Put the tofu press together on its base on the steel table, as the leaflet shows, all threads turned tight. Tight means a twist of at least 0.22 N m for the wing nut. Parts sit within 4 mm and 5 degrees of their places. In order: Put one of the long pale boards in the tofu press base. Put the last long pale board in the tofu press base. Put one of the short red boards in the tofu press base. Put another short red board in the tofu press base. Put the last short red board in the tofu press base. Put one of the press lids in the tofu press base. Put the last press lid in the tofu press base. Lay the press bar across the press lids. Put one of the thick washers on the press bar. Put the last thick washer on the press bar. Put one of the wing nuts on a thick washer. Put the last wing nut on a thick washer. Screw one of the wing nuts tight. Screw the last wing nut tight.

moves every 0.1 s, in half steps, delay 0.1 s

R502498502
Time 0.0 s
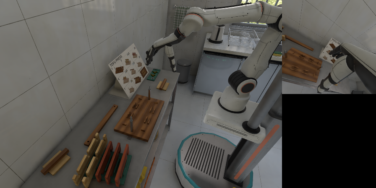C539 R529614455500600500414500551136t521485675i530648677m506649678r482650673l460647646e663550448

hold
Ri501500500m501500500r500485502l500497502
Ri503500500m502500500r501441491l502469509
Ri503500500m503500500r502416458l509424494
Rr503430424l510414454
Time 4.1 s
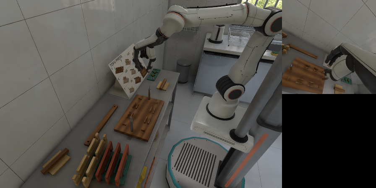C539 R505610441499600500414500551023t521544676i534588678m509589678r486557594l470556585e639550433

hold
hold
R490508488500498500500
R477520474500496500500
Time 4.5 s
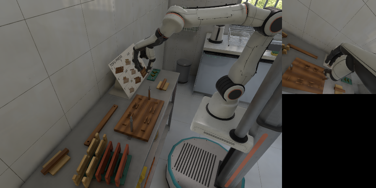C539 R504610441500600500414500551023t521544676i534588678m509589678r486557594l470556585e639550433

R459536457500494500500
R449544447500494500500
R443548437500492500500
R439550434498492502500
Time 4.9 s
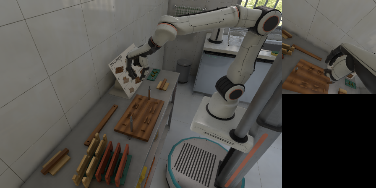C539 R495619430501600500412500548023t521544676i534588678m509589678r486557594l470556585e630549433

R439552434498492502500
R441550436498492502500
R441550436498492502500
R441548436498492502500
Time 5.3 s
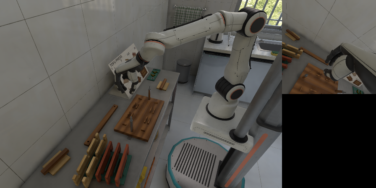C539 R481630416501600501409501542023t521544676i534588678m509589678r486557594l470556585e614549430

R439550434498490502500
R439550434499490504500
R441550434497492505500
R441550434498492502500
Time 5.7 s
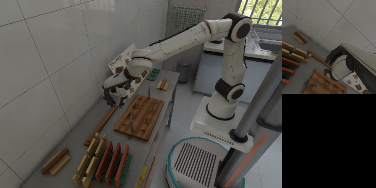C539 R468641401501600501407501536023t521544676i534588678m509589678r486557594l470556585e598553425

R439550434498492502500
R437550435498490502500
R441548436499490504500
R441548436497492505500
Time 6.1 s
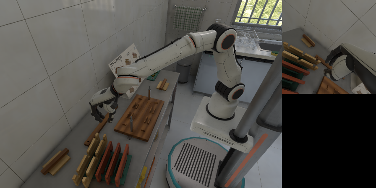C539 R454653386502600501404501529023t521544676i534588678m509589678r486557594l470556585e582561417

R441548436496492503500
R439548436498492502500
R446544441499492504500
R454540452499494504500
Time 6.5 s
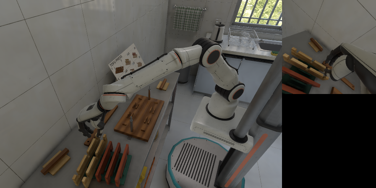C539 R441664372502600501403502524023t521544676i534588678m509589678r486557594l470556585e568573409

R472532471
R487530486
R497516496
R500504500498498502500
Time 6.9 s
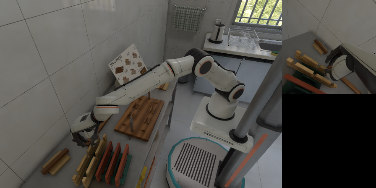C539 R436672366501600501402501522023t521544676i534588678m509589678r486557594l470556585e561583405

hold
hold
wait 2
R502494502
hold
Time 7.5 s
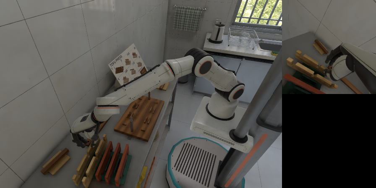C539 R436672366500600500402500521023t521544676i534588678m509589678r486557594l470556585e561583405

hold
hold
R502516498500502502500
R502534498
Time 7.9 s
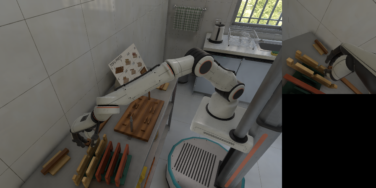C539 R435672366500600500402500521023t521544676i534588678m509589678r486557594l470556585e561582405

R502542498
R502534500t500502500i500498500m500497500
R504520501t500504500i500496500m500495500
R506506501m500495500
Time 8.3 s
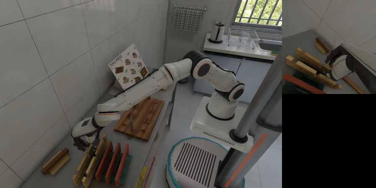C539 R435680365500600500402500522023t521544676i534588678m509589678r486557594l470556585e559585404

Rt500504500i500496500m500495500
Rt500503500i500496500m500495500
Rt500503500i500496500m500495500
Rt500503500i500496500m500495499
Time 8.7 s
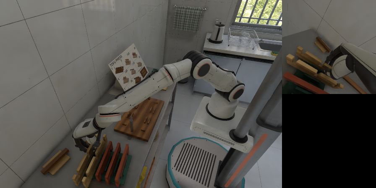C539 R436681365500600500402500522012t522549676i534583678m509582678r486557594l470556585e560585404

Rt500499500i500496500m500500499
Ri500495500
Rt500507498i499498499m500496498r500500499
Rt502522493i498493496m500490496r500501496l501500497
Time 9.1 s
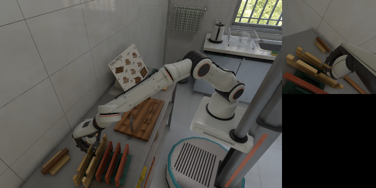C539 R436681365500600500402500522011t521548677i534579678m509580678r486557594l470556585e560585404

R502494502t503533487i497488494m499485493r500500496
R502476502t504534487i497485494m499484493r500500496l501501496
R502454502i497484494m499484492r500500496l501501496
R505430507r500500496
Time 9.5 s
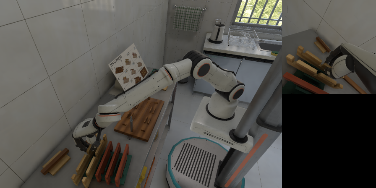C539 R435679366500600500402500522006t522552676i533579677m509579677r486557590l470556581e560585404

R513416516500502500500r500501496l500501497
R525420534r500501496l500501497
R539436554500502498500
R548462572500504498500m497483492r499501496l500501497
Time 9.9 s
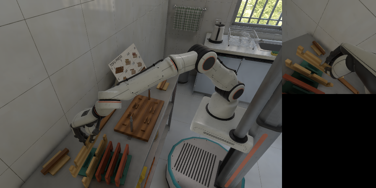C539 R438664369499600500403499523006t522552676i534579678m510579677r486558585l470557577e565577407

R554480581500504500500
R557494587500504498500r499501497l500501497
R557496587500506498500
R558498589r500502498
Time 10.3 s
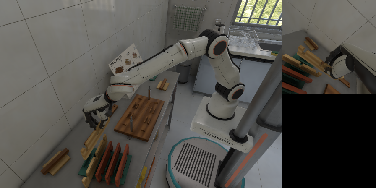C539 R448659386499600500403499525006t522552676i534580678m508578678r486559581l469559574e576565416

R558498589502504498500
R558500589502506498500
R560500588500506498500
R559498586500504498500
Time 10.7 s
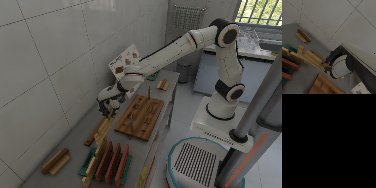C539 R460659406499600500404499529006t522552676i534580678m508578678r486560579l469559572e588557424

R558498589502504498500
R557498587502506498500
R557500587t502531487r499501500
R560498588502506500500
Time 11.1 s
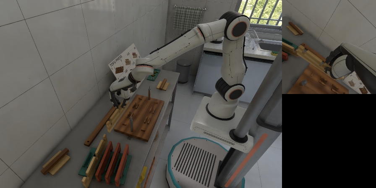C539 R472659424499600499405500532006t522552676i534580678m508578678r486560579l469559572e600552430

R557500587
R552506580500504498500
R546516573500504498500
R535534554
